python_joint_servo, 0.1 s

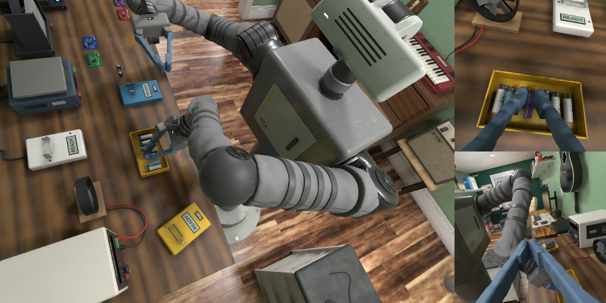R joints -23 53 46 127 -60 93 -80, 306 -288 278, 15 99 -7, 99 -15 -4, 0. L joints 110 -21 -119 109 -147 88 106, 411 -181 23, 66 -11 -74, -16 -99 0, 12. Camera 498 155 782, -39 -27 -88, -84 49 22
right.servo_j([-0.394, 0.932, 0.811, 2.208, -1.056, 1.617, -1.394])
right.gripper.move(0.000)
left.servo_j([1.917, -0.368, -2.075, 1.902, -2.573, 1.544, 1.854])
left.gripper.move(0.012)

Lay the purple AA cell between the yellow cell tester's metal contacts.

left.servo_j([1.926, -0.378, -2.062, 1.893, -2.562, 1.552, 1.845])
left.gripper.move(0.006)
